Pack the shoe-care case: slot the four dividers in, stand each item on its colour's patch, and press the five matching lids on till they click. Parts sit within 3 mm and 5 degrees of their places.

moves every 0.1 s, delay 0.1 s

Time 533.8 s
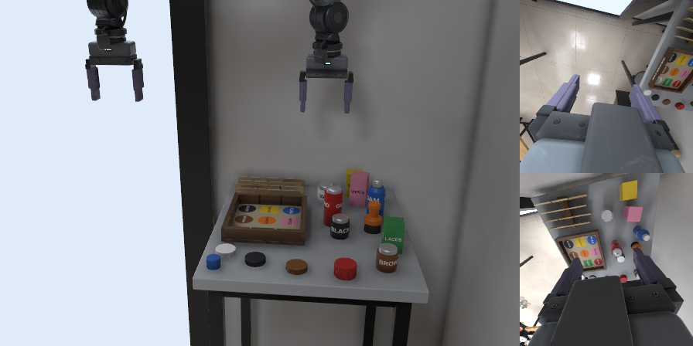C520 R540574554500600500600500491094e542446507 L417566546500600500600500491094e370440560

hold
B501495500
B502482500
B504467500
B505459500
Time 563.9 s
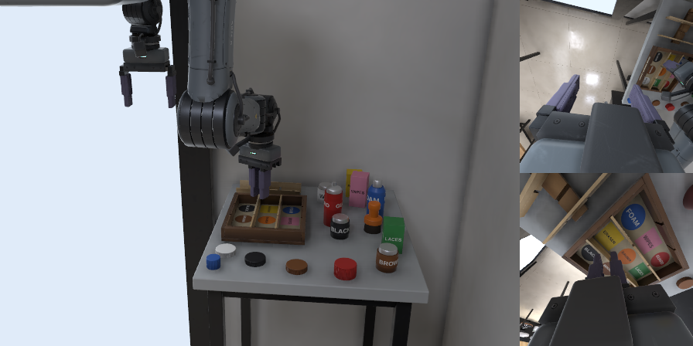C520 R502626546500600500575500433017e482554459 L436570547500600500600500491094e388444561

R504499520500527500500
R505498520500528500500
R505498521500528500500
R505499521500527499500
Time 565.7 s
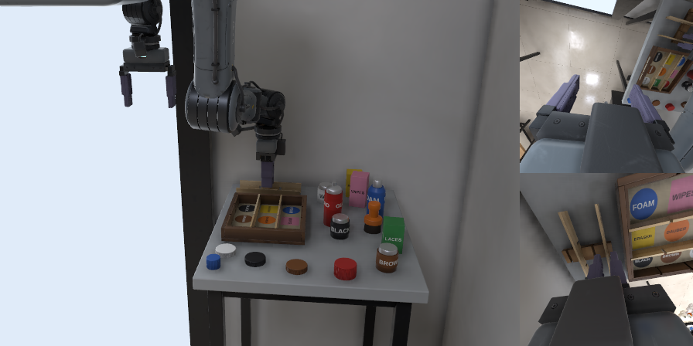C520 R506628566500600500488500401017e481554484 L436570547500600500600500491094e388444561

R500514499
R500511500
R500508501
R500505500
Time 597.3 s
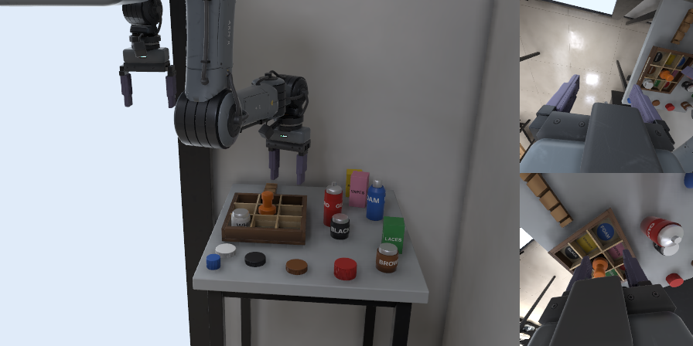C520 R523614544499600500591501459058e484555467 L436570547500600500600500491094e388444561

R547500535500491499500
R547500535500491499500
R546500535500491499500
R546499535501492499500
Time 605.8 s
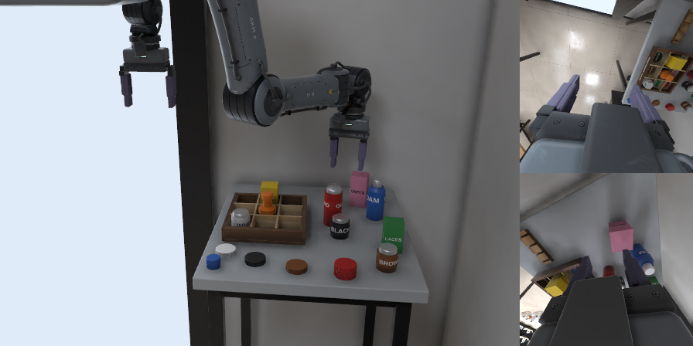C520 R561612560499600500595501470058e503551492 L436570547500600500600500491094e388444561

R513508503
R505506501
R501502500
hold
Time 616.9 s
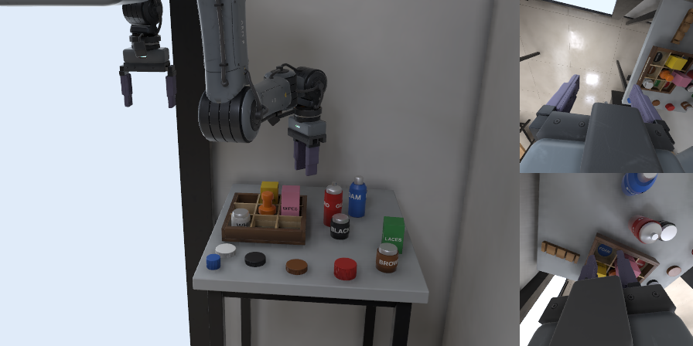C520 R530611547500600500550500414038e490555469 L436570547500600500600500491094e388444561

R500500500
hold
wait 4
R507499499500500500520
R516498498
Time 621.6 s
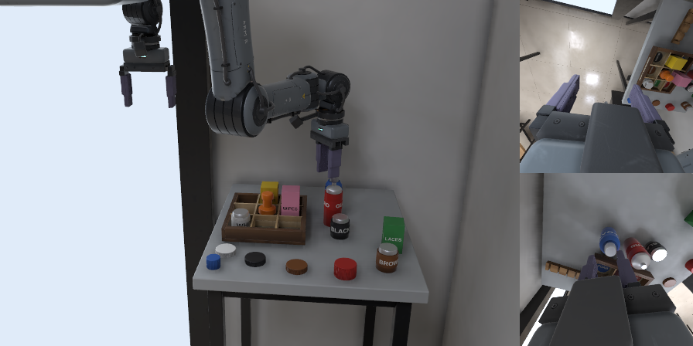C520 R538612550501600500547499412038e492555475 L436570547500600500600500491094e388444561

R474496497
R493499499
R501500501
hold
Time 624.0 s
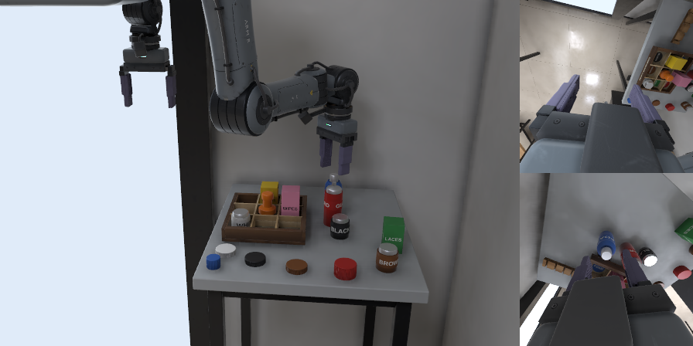C520 R548612549500600500555500417058e494554479 L436570547500600500600500491094e388444561

R499528500501501499500
R499524500
R500521500500500500500
R501517500
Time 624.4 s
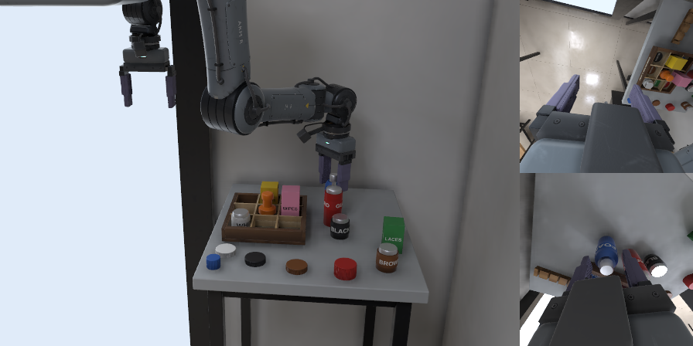C520 R547624549500600500555500416058e490554483 L436570547500600500600500491094e388444561

R501512500
R500509500
hold
hold
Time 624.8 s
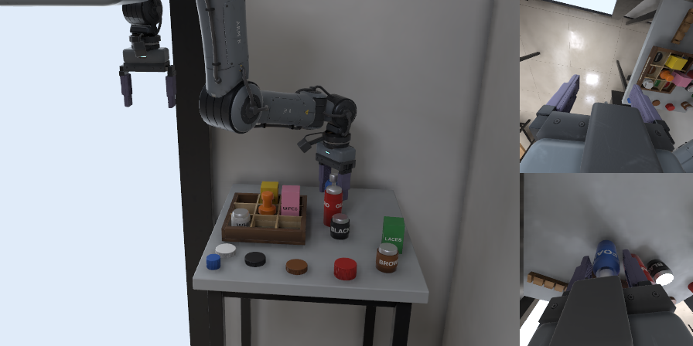C520 R548628549500600500555500416058e489554485 L436570547500600500600500491094e388444561

R499500500500500500479
hold
hold
hold
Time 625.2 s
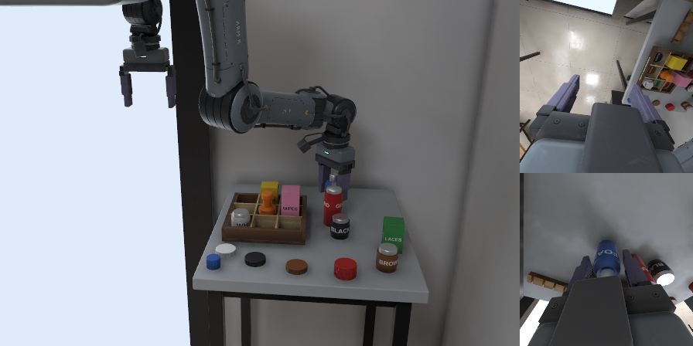C520 R548628549500600500555500416044e489554485 L436570547500600500600500491094e388444561

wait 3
R500500500500500500495
hold
hold
R500495500
R500490500
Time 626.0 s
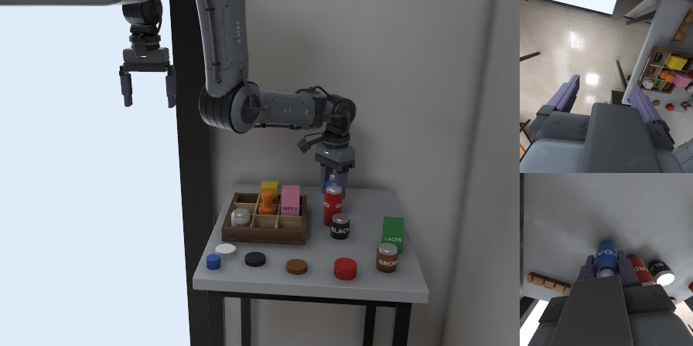C520 R547626549500600500555500416041e489554484 L436570547500600500600500491094e388444561

R501486500
R501485500
R501487500
R500491500
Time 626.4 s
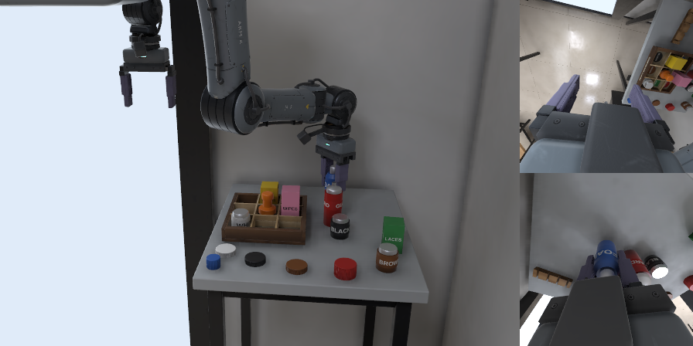C520 R548621549500600500555500416041e490554482 L436570547500600500600500491094e388444561

hold
hold
R500500500
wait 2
R497494500
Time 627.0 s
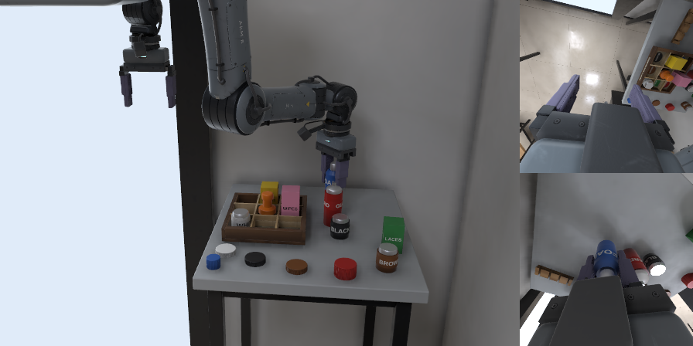C520 R548620549500600500555500416041e491554482 L436570547500600500600500491094e388444561

R493488499
R483488497
R473490496500499500500
R463493495
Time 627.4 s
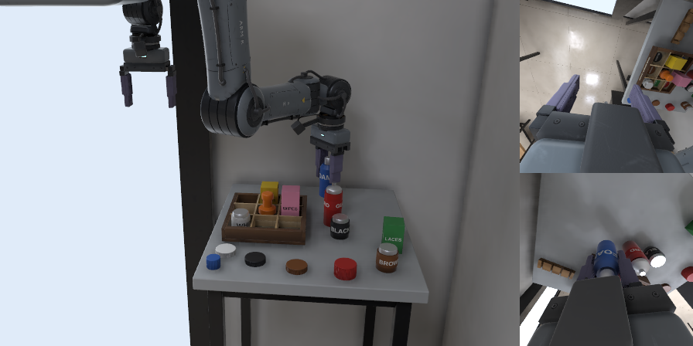C520 R538615548501600500556500417041e489555476 L436570547500600500600500491094e388444561

R459495494
R462498495500499501500
R470500496
R481504498
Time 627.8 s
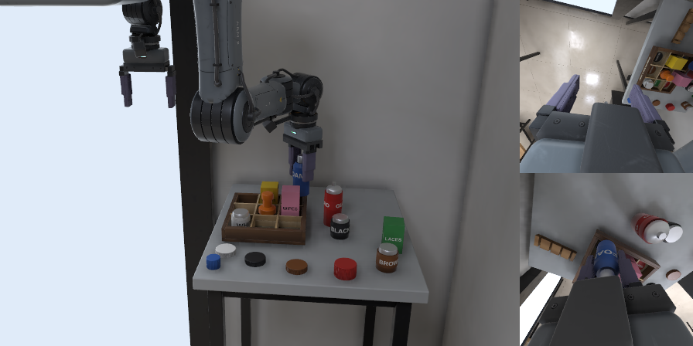C520 R523614545500600500556500417041e486555466 L436570547500600500600500491094e388444561

R490507499
R496504500
R499501500
R500500500
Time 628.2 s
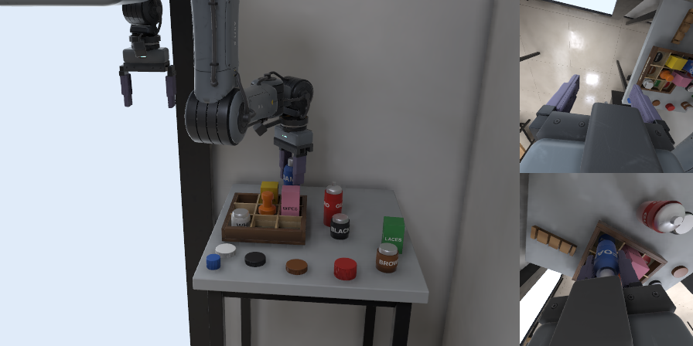C520 R521616545500600500556500417041e485555466 L436570547500600500600500491094e388444561

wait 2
R500509500
R500518499
R500519499
R501515500500500499500
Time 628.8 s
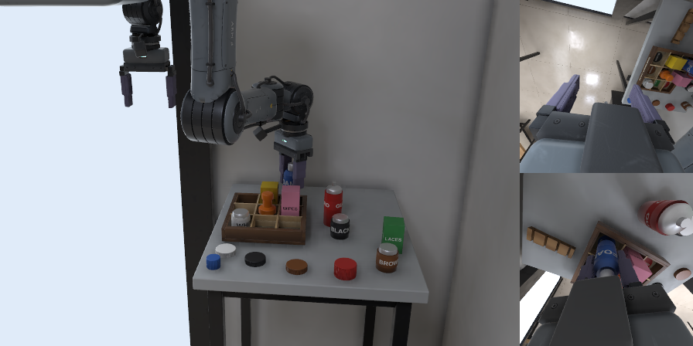C520 R521621545499600500556500417041e481555468 L436570547500600500600500491094e388444561

R501509500
R500505500
hold
hold
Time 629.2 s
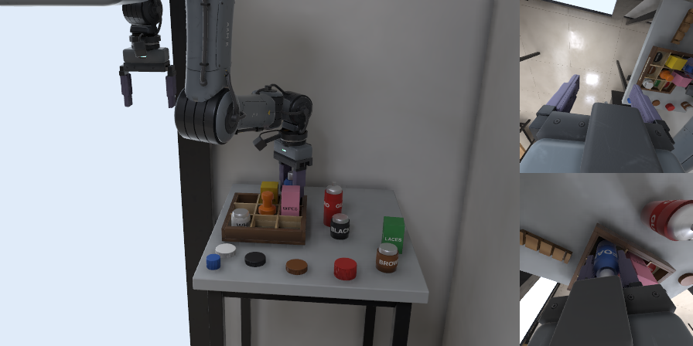C520 R521625545500600500556500417041e480555469 L436570547500600500600500491094e388444561

R500500500500500500510
R500500500499500500507
hold
R500500500500500500500
hold
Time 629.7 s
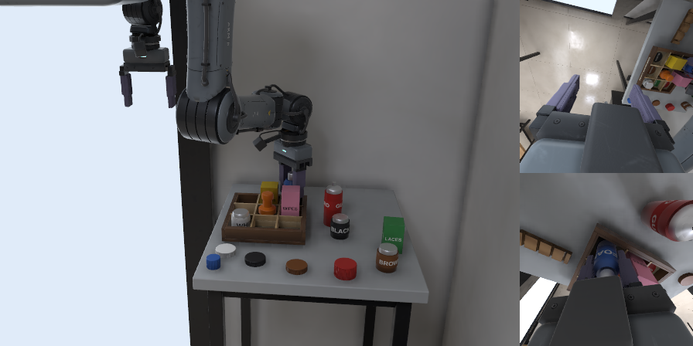C520 R521625545500600499556499417043e480555469 L436570547500600500600500491094e388444561

hold
hold
hold
R500492500
R500483500
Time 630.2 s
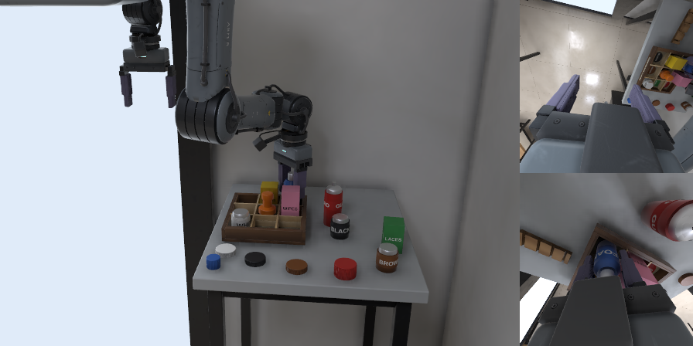C520 R521624545500600500556500417048e481555468 L436570547500600500600500491094e388444561

R501476500
R500472500
R500473500
R500476500
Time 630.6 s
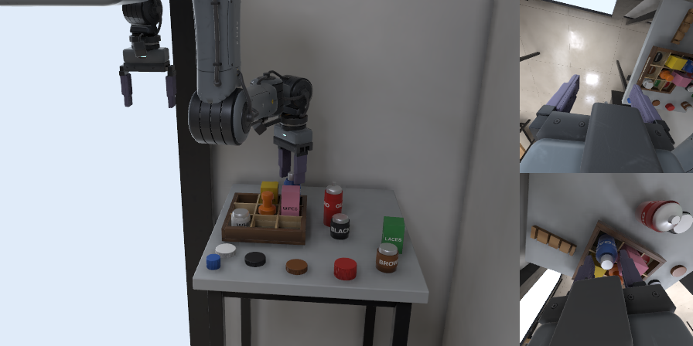C520 R521611545501600500556500417048e488554464 L436570547500600500600500491094e388444561

R500483500
R500489499
R500495499
hold
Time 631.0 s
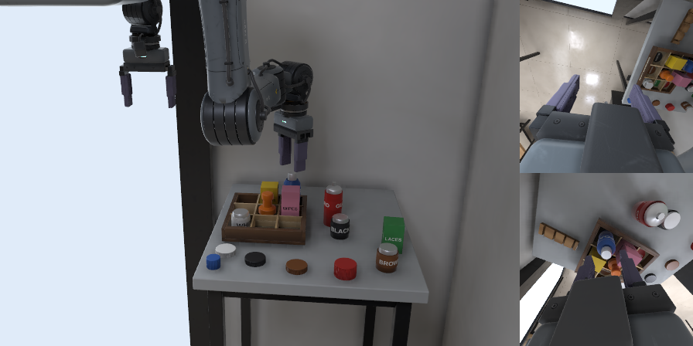C520 R521607545500600500556499417048e491554463 L436570547500600500600500491094e388444561

R500500501
hold
hold
hold
B496501497
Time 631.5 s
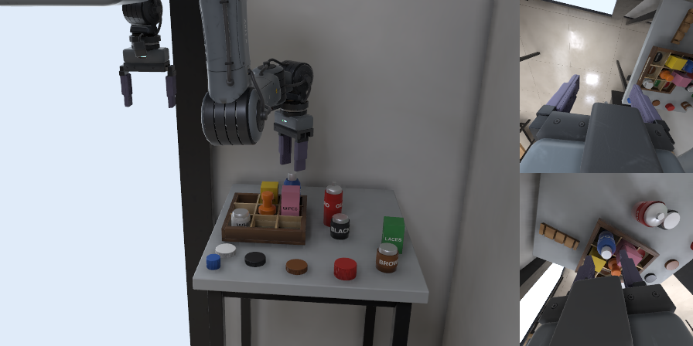C520 R521607545500600500556500417048e491554463 L436570547500600500600500491094e388444561

B485504490
B471508479
B458512470
B450515465
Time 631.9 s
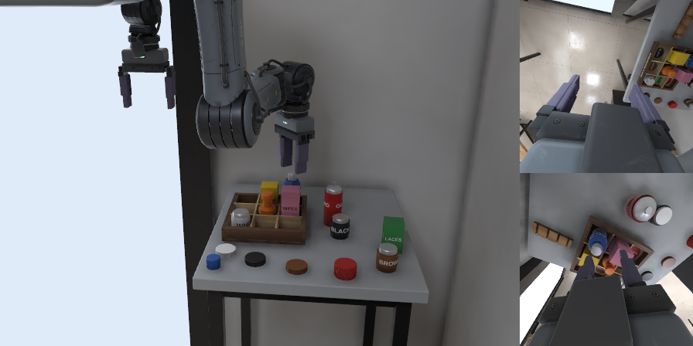C520 R522607529500600500551499414048e487554448 L437570535500600500599500485094e389444551

B447516464
B451514466
B460511472
B474508481
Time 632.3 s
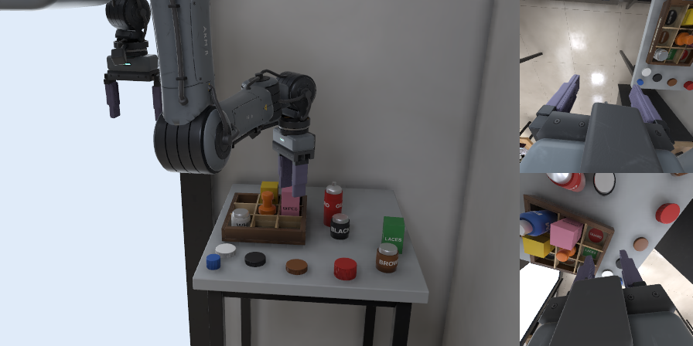C520 R519607499500600499543499410048e476554421 L435570514500600500597500476094e390444534

B489504491
hold
hold
hold
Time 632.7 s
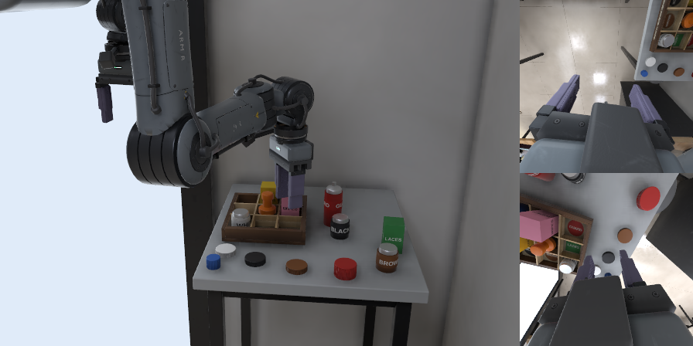C520 R518607493500600500541500409048e474554418 L434570510500600500596500473094e390444532

hold
hold
hold
R507503505500497500510
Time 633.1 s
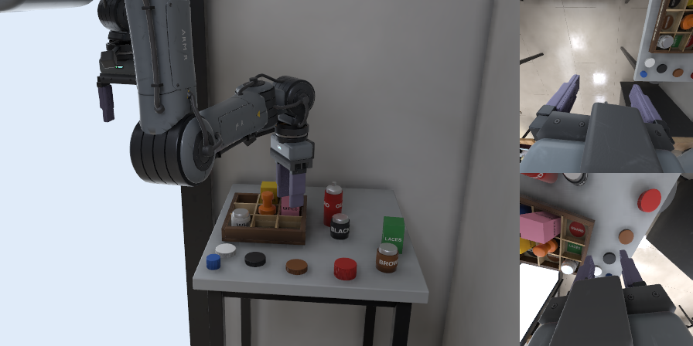C520 R518607493500600500542499409048e474554418 L434570510500600500596500473094e390444532

R515507511500494500500
R527512520500489500500
R537516527500485500500
R543518531500483500500
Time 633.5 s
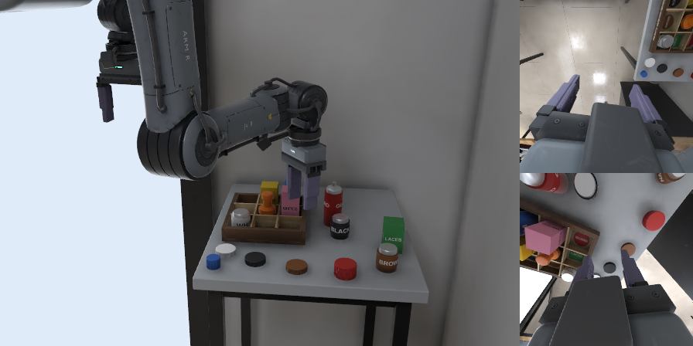C520 R531613503500600499558500418058e476555431 L434570510500600500596500473094e390444532

R543519532500483500500
R538517528501485500500
R531515522501488499500
R521515513500492499500
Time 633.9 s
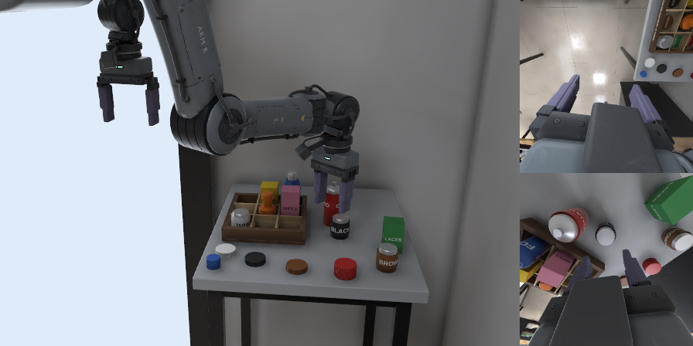C520 R545620514500600500572500431058e485551449 L434570510500600500596500473094e390444532

R511513507500496499500
R504508503
hold
R500500499500500500500
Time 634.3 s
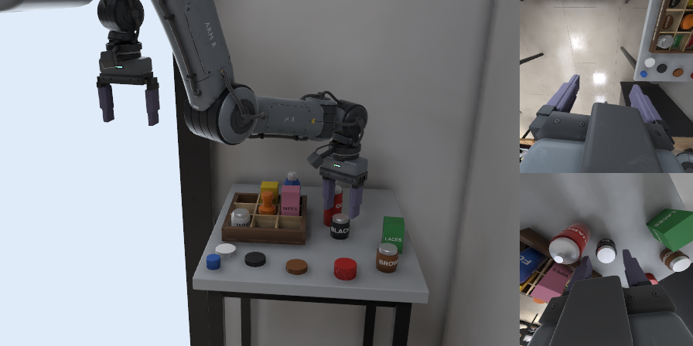C520 R548624516500600500575500434058e487549452 L434570510500600500596500473094e390444532

hold
R500500500
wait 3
R500507501
R500514501
